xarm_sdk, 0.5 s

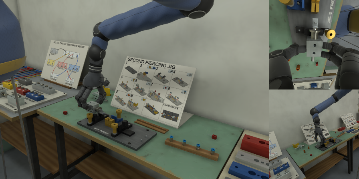R 573 -145 75, -8 12 -99, -93 35 11, 36, tips 0 -31 159, 15 28 159, -15 28 159. Base. Camera -317 -604 521, 91 25 -34, 27 -96 2
arm.set_servo_cartesian([573.0, -144.9, 74.7, 173.4, 4.7, -110.9])
arm.set_gripper_position(201)
arm.move_thumb(0.0, -30.7, 159.3)
arm.move_index(15.2, 27.8, 159.2)
arm.move_middle(-15.2, 27.9, 159.1)
base.move(0.0, 0.0, 0.0)

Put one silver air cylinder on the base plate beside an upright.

arm.set_servo_cartesian([571.8, -146.5, 66.9, 173.5, 4.7, -110.9])
arm.set_gripper_position(118)
arm.move_thumb(0.0, -10.0, 147.6)
arm.move_index(15.2, 13.2, 153.8)
arm.move_middle(-15.2, 14.2, 153.9)
